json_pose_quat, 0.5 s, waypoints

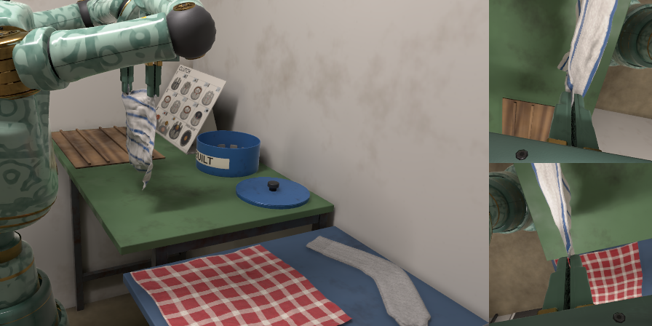R 366 -86 316, 0 0 -100, 100 3 0, 2. L 362 122 287, -1 1 -100, -100 -3 1, 2. Base. Camera 3 -1179 537, 47 82 -32, 88 -48 7
{"right": {"position": [0.366, -0.086, 0.316], "rotation": [0.000, -0.697, -0.718, 0.002], "gripper": 0.002}, "left": {"position": [0.362, 0.122, 0.287], "rotation": [0.001, -0.717, 0.697, 0.005], "gripper": 0.002}, "base": [0.000, 0.000, 0.000]}

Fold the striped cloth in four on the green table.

{"right": {"position": [0.434, -0.088, 0.316], "rotation": [0.003, -0.693, -0.721, 0.002], "gripper": 0.000}, "left": {"position": [0.429, 0.120, 0.277], "rotation": [-0.001, -0.719, 0.695, -0.001], "gripper": 0.000}}
